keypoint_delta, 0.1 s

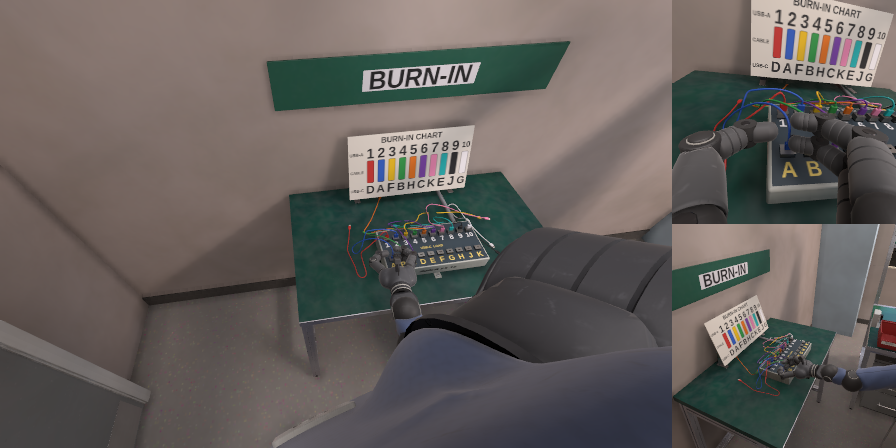R 183 857 594, -1 31 95, 100 -8 3, 13, tips 0 -19 158, 15 16 160, -15 16 159. Base. Head -35 50. Camera 953, 0 77 64, 100 0 0

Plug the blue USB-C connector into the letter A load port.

R501505500496502500505501500t500500500i500500500m500501502 B500500500 E501500
